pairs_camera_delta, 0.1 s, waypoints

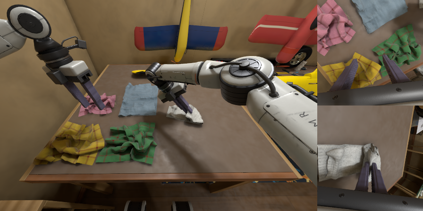R 153 28 539, 66 65 38, 70 -34 -62, 8. L -259 -2 419, 14 73 67, 95 11 -31, 70. Base. Head 0 45. Camera 1227, 0 -71 -71

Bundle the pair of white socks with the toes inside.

R: position x=-2 y=+1 z=+2 rotation rx=+0.1 ry=+1.5 rz=-0.1 grip=-2 | L: position x=-4 y=+0 z=+0 rotation rx=-0.1 ry=-0.2 rz=+0.0 | base forward=+0 left=+0 turn_left=+0.0 | head pan=+0.1 tilt=+0.0
